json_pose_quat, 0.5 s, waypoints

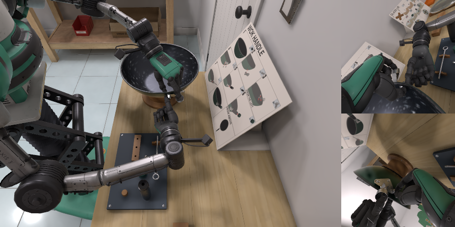R 461 -148 135, 9 90 42, 7 42 -90, 0, tips 14 47 122, 17 54 125, 7 44 73, -10 42 66, -22 40 59. L 476 -151 157, 11 -20 -97, -47 85 -23, 29, tips 14 -17 124, 15 -78 125, 6 -45 63, -10 -43 56, -22 -41 51. Base. Camera 341 -604 646, 17 60 -78, 96 -29 -1
{"right": {"position": [0.461, -0.148, 0.135], "rotation": [0.842, -0.536, 0.017, -0.055], "gripper": 0.000, "thumb": [0.014, 0.047, 0.122], "index": [0.017, 0.054, 0.125], "middle": [0.007, 0.044, 0.073], "ring": [-0.010, 0.042, 0.066], "little": [-0.022, 0.040, 0.059]}, "left": {"position": [0.476, -0.151, 0.157], "rotation": [0.029, -0.248, 0.962, -0.111], "gripper": 0.029, "thumb": [0.014, -0.017, 0.124], "index": [0.015, -0.078, 0.125], "middle": [0.006, -0.045, 0.063], "ring": [-0.010, -0.043, 0.056], "little": [-0.022, -0.041, 0.051]}, "base": [0.000, 0.000, 0.000]}

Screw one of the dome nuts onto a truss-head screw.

{"right": {"position": [0.463, -0.148, 0.136], "rotation": [0.843, -0.535, 0.017, -0.056], "gripper": 0.005, "thumb": [0.011, 0.034, 0.124], "index": [0.019, 0.062, 0.126], "ring": [-0.010, 0.042, 0.065], "little": [-0.021, 0.040, 0.059]}, "left": {"position": [0.476, -0.151, 0.154], "rotation": [0.028, -0.247, 0.962, -0.111], "gripper": 0.013, "thumb": [0.016, -0.035, 0.121], "index": [0.017, -0.059, 0.122], "middle": [0.006, -0.045, 0.064], "ring": [-0.011, -0.043, 0.056], "little": [-0.022, -0.041, 0.052]}}
